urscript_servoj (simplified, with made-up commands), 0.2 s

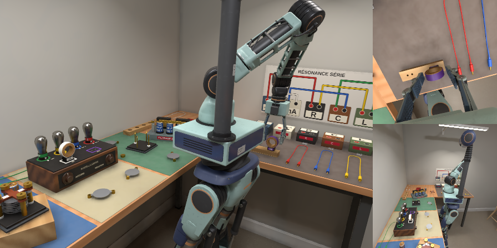R joints -34 -47 -127 123 -60 42 33, -53 -389 86, 0 0 -100, -100 -10 0, 69. Torso joints 432. Base. Camera -499 839 536, 59 -75 -30, -78 -63 3
servoj([-0.5963, -0.8224, -2.2208, 2.1461, -1.0499, 0.7362, 0.5723])
rq_move(128)
set_torso([0.432])
set_base([0.000, 0.000, 0.0000])

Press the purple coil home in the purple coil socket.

servoj([-0.6243, -0.8468, -2.2594, 2.1465, -1.0931, 0.7077, 0.6060])
